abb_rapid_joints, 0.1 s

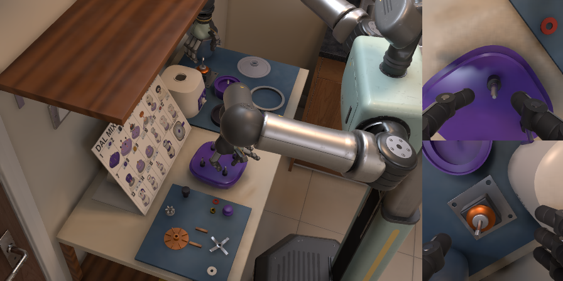R joints 109 48 -127 64 -76 21 58, 599 -492 168, -1 0 -100, 69 72 -1, 81, tips 0 -50 145, 23 49 146, 0 49 146, -23 49 146. L joints 105 6 -119 105 -60 7 39, 447 -5 93, 0 -1 -100, 84 54 0, 35, tips 0 27 145, 23 -102 129, 0 -25 147, -23 -102 129. Torso joints 811. Base. Camera 427 989 1291, 5 -67 -74, -99 -13 5
T_ROB_R: MoveAbsJ [109.3,48.1,-126.6,64.3,-76.0,20.6,58.4], vmax, fine, tool0;
T_ROB_R: g_MoveTo 81.3;
T_ROB_R: Set_thumb [0.0,-50.3,145.1];
T_ROB_R: Set_index [23.0,48.7,146.4];
T_ROB_R: Set_middle [0.0,48.7,146.4];
T_ROB_R: Set_ring [-23.0,48.7,146.4];
T_ROB_L: MoveAbsJ [104.6,6.4,-119.0,104.7,-59.7,7.2,39.4], vmax, fine, tool0;
T_ROB_L: g_MoveTo 34.9;
T_ROB_L: Set_thumb [0.0,27.3,145.0];
T_ROB_L: Set_index [23.0,-102.4,129.1];
T_ROB_L: Set_middle [0.0,-25.4,146.5];
T_ROB_L: Set_ring [-23.0,-102.0,129.2];
Set_torso [811.3];
Set_base [0.0,0.0,0.0];

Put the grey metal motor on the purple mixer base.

T_ROB_R: MoveAbsJ [107.2,47.8,-125.1,61.2,-76.2,20.1,74.1], vmax, fine, tool0;
T_ROB_R: g_MoveTo 82.0;
T_ROB_R: Set_thumb [0.0,-50.4,145.1];
T_ROB_R: Set_index [23.0,48.8,145.9];
T_ROB_R: Set_middle [0.0,48.8,145.9];
T_ROB_R: Set_ring [-23.0,48.8,145.9];
T_ROB_L: MoveAbsJ [108.1,11.2,-117.9,106.9,-61.5,10.1,38.8], vmax, fine, tool0;
T_ROB_L: g_MoveTo 35.3;
T_ROB_L: Set_thumb [0.0,27.8,145.1];
T_ROB_L: Set_index [23.0,-102.8,128.8];
T_ROB_L: Set_middle [0.0,-25.1,146.6];
T_ROB_L: Set_ring [-23.0,-102.3,128.6];
Set_torso [812.1];
